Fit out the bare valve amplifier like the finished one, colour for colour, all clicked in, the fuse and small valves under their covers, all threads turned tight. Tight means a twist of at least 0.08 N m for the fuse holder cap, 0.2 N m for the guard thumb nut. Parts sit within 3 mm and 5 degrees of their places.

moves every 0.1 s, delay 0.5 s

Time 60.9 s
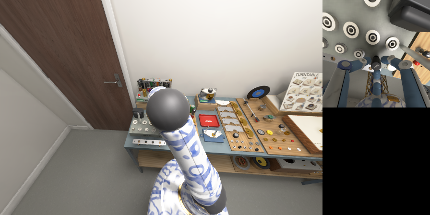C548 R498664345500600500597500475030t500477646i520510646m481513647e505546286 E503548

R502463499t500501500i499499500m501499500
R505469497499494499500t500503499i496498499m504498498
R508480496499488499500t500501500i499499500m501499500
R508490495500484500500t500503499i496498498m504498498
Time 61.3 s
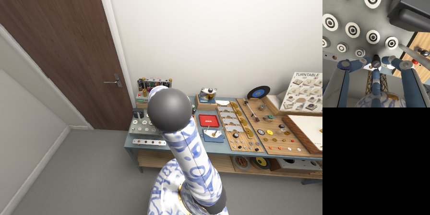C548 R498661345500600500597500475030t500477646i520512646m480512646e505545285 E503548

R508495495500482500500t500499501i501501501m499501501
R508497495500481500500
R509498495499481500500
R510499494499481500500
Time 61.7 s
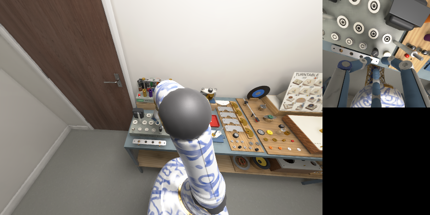C548 R500647344500600500599500484026t500479646i518510646m482510646e513539278 E503548

R510499494500481500500
R510500494500481500500
R510499494500481499500
R510499494500481499500
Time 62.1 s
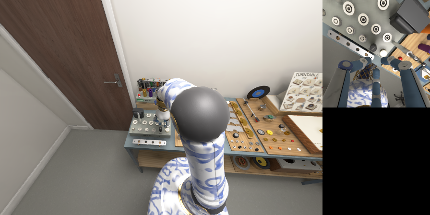C548 R504645342500600500599500511027t500478647i518511647m481511646e518537276 E503548

R510500494500481500500
R510500495500481500500
R510501496499481500500
R509500497500481500500
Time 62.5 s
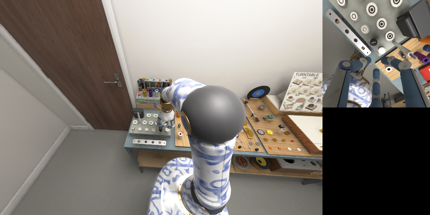C548 R508645340500600500592500538028t500478647i519511647m481511646e523536275 E503548

R510501497500481500500
R510501497500481500500
R509502498500482500500
R509502499500482500500
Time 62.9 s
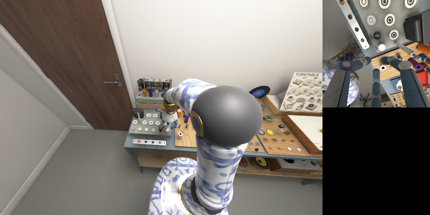C548 R511645338500600500580500560028t500478647i519511647m481511646e526535274 E503548

R510502499500481499500
R510503500500481499500
R509503501499483500500
R506502501499489500500
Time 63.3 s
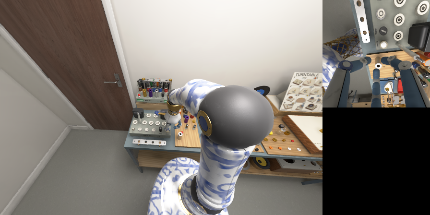C548 R516646337500600500558500582028t500478647i519511647m481511646e529534273 E503548

R502501500500496500500
R500500500
hold
hold
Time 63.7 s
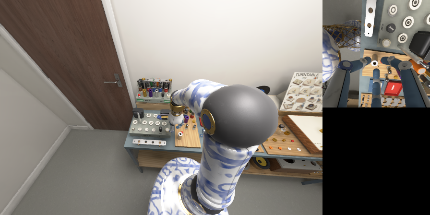C548 R520647337500600500537500593028t500478647i519511647m481511646e530534273 E503548

hold
R505502501500492500500
R509504502500484500500
R510505503500481500500
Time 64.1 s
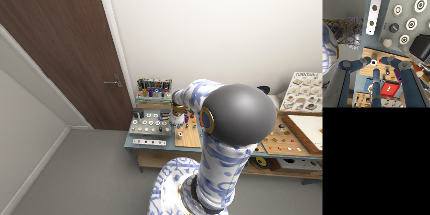C548 R521647337500600500530500595028t500478647i519511647m481511646e530534274 E503548

R510505504500481500500e496502506
R510506505500481500500
R510507506500481500500
R510507506500481500500
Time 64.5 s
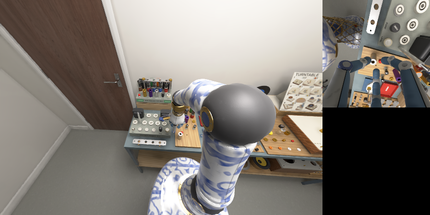C548 R522648337500600500523500597028t500478647i519511647m481511646e530534274 E503548

R510507506500481499500
R510507506500481499500
R509507506500481500500
R508507505500481500500
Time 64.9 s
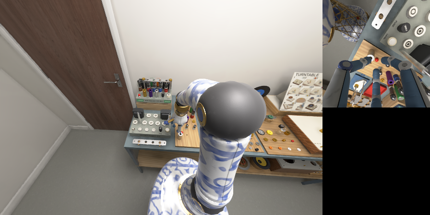C548 R526650339500600500495500600028t500478647i519511647m481511646e529535277 E503548

R508508505500481500500
R507508504500481500500
R507509505500481500500
R507509504500481500500
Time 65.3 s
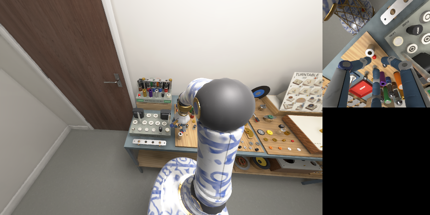C548 R531654342500600500464500593028t500478647i519511647m481511646e529537282 E503548

R506511504500482500500
R508520505501488500500
R509531506501494500500
R506532504
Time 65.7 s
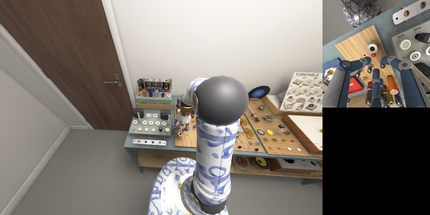C548 R533657344500600500442500582028t500478647i519511647m481511646e529538285 E503548

R503526502
R501515499
R500506500
R500501500500500500500
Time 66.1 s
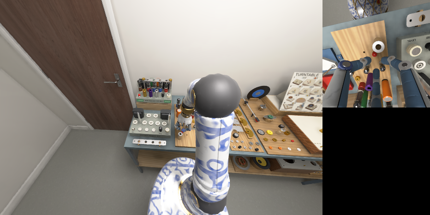C548 R537666347500600500426500567028t500478647i519511647m481511646e529542294 E503548

hold
hold
R500506500
R500513500
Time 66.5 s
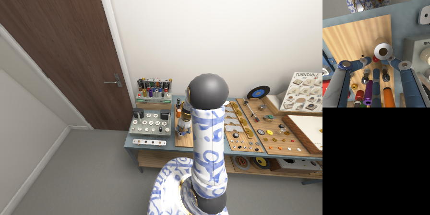C548 R537674347500600500426500567028t500478647i519511647m481511646e529545300 E503548

R501515500
R500513500
R500507500
hold
hold
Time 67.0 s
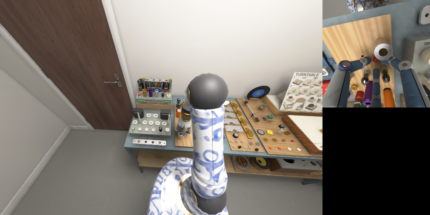C548 R537675347500600500426500567028t500478647i519511647m481511646e529546301 E503548

hold
Rt500505500i496497500m504498500
hold
Rt500505500i496497500m504497500
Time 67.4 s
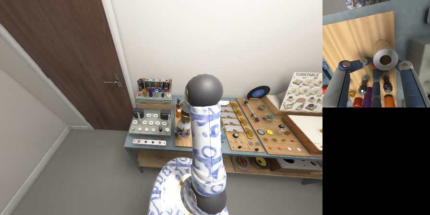C548 R537680347500600500426500567028t500478647i519511647m481511646e529548305 E503548

Rt500505500i495497500m504497500
Rt500505500m504497500
Rt500505500i495498500m504498500
R500501500t500503498i496498498m504498498
Rt500507496i490494494m509495494
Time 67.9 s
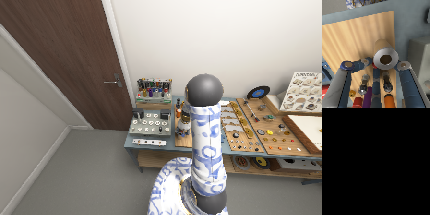C548 R538680347500600500426500567021t500482647i516509647m484510647e529548305 E503548

Rt500511493i485491490m515491490
Rt500512494i485491491
Rm514492492
Ri486492492
